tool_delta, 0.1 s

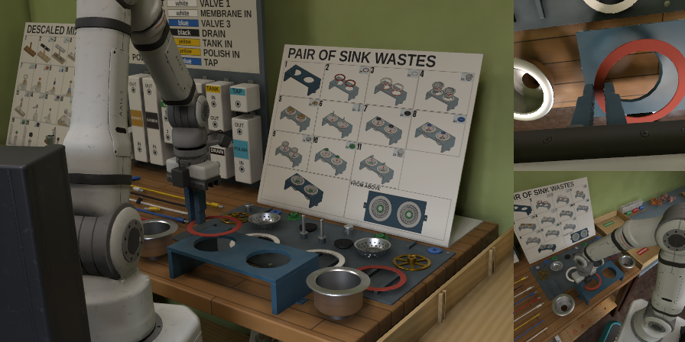R -150 505 1350, 0 100 1, 76 0 -65, 12. Camera 618, -1 29 96, 100 5 0

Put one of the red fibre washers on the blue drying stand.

R500500510500500500496
